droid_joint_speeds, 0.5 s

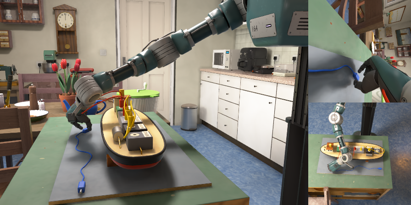R joints 60 16 -81 44 19 -82 60, 659 -249 851, -29 -51 -81, 87 -49 -1, 13, tips 15 27 124, 15 67 125, 6 44 74, -10 40 66, -22 39 59. Torso joints 806. Camera 496 734 1136, -11 -98 -19, -99 11 0

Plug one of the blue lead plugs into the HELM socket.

[-0.01, -0.03, 0.00, -0.07, -0.01, 0.04, 0.00, 0.87, 0.000, 0.000, 0.000, 0.000, 0.000, 0.000, 0.000, 0.000, 0.000, 0.000, 0.000, 0.000, 0.000, 0.000, 0.000, 0.000]
